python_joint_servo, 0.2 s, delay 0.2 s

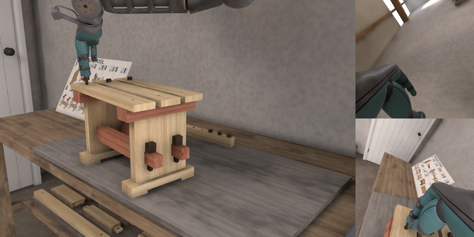R joints -21 15 -79 108 -53 -72 67, 89 90 291, 3 0 -100, 95 31 3, 0, tips 15 41 124, 23 47 125, 7 47 124, -10 40 58. L joints 120 14 -95 110 -33 -27 84, 391 -264 987, 69 -72 0, 64 61 -47, 22, tips 16 -21 124, 15 -72 125, 7 -43 74, -10 -40 66. Torso joints 726. Base. Camera -875 -135 422, 96 -4 -27, -4 -100 0
right.servo_j([-0.361, 0.260, -1.381, 1.880, -0.924, -1.263, 1.172])
right.gripper.move(0.000)
right.move_thumb(0.015, 0.041, 0.124)
right.move_index(0.023, 0.047, 0.125)
right.move_middle(0.007, 0.047, 0.124)
right.move_ring(-0.010, 0.040, 0.058)
left.servo_j([2.096, 0.244, -1.657, 1.921, -0.582, -0.472, 1.461])
left.gripper.move(0.022)
left.move_thumb(0.016, -0.021, 0.124)
left.move_index(0.015, -0.072, 0.125)
left.move_middle(0.007, -0.043, 0.074)
left.move_ring(-0.010, -0.040, 0.066)
torso.move(0.726)
base.move(0.000, 0.000, 0.000)

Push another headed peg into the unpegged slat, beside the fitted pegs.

right.servo_j([-0.357, 0.260, -1.378, 1.858, -0.924, -1.248, 1.187])
right.move_thumb(0.017, 0.055, 0.119)
right.move_index(0.022, 0.042, 0.123)
right.move_middle(0.006, 0.042, 0.121)
right.move_ring(-0.011, 0.043, 0.056)
left.servo_j([2.098, 0.244, -1.656, 1.920, -0.581, -0.470, 1.461])
